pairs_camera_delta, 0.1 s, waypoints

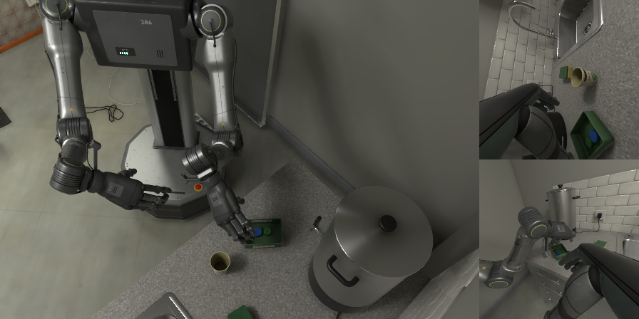R -273 68 1235, 33 -5 94, 84 47 -27, 112, tips 18 -9 148, 25 121 149, 5 121 149, -15 121 145, -33 118 125. L 7 187 1261, 62 40 68, -5 -84 54, 113, tips 18 10 148, 25 -122 149, 5 -121 149, -15 -122 145, -33 -121 123. Camera 2210, 3 -54 -84

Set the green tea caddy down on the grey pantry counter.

R: position x=+1 y=+0 z=+0 grip=+1 thumb thumb_x=+0 thumb_y=-1 thumb_z=+0 index index_x=+0 index_y=+0 index_z=+0 middle middle_x=+0 middle_y=+0 middle_z=+0 ring ring_x=+0 ring_y=+0 ring_z=+0 little little_x=+0 little_y=+2 little_z=-1 | L: position x=-10 y=-9 z=-15 rotation rx=+0.3 ry=+0.2 rz=+0.1 grip=-1 thumb thumb_x=+0 thumb_y=+0 thumb_z=+0 index index_x=+0 index_y=+0 index_z=+0 middle middle_x=+0 middle_y=+0 middle_z=+0 ring ring_x=+0 ring_y=+1 ring_z=+0 little little_x=+1 little_y=+0 little_z=+1
